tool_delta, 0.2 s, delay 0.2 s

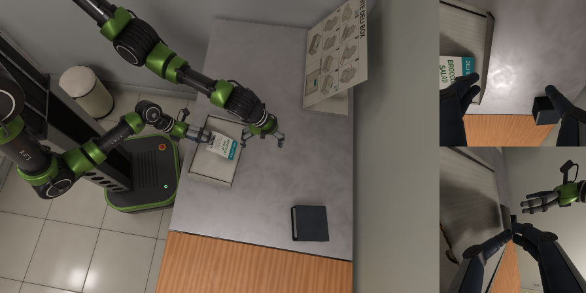R -56 941 362, 94 19 -28, 18 -98 -5, 0, tips 0 -8 144, 12 5 146, -12 5 146. L 130 915 339, 7 99 -15, 99 -9 -11, 110, tips 0 64 145, 12 -63 146, -12 -63 147. Base. Camera 1084, -2 94 34, 100 2 0

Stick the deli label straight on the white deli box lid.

R500469496530500500500t500506497i500495498m500495498 L500500500500500500501t500501500i500500500m500500500 B500500500
